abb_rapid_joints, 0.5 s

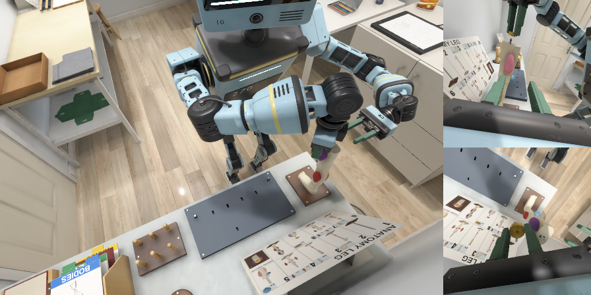R joints 135 8 -82 70 -77 106 -157, 534 -17 335, 0 0 -100, -67 74 0, 29. L joints 69 53 -36 101 -40 61 -70, 498 166 252, 1 -100 -10, -100 -1 0, 45. Torso joints 394. Base. Camera 791 -359 907, -56 14 -82, 39 91 -11
T_ROB_R: MoveAbsJ [134.7,8.2,-81.8,70.3,-77.2,105.7,-157.2], vmax, fine, tool0;
T_ROB_R: g_MoveTo 28.8;
T_ROB_L: MoveAbsJ [68.6,52.8,-36.5,100.9,-40.5,61.1,-70.3], vmax, fine, tool0;
T_ROB_L: g_MoveTo 44.7;
Set_torso [393.8];
Set_base [0.0,0.0,0.0];

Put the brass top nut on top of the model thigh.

T_ROB_R: MoveAbsJ [135.9,-3.2,-81.4,58.3,-78.3,105.8,-162.4], vmax, fine, tool0;
T_ROB_R: g_MoveTo 0.0;
T_ROB_L: MoveAbsJ [68.7,52.7,-36.5,100.9,-40.5,61.2,-70.3], vmax, fine, tool0;
Set_base [0.0,0.1,0.0];
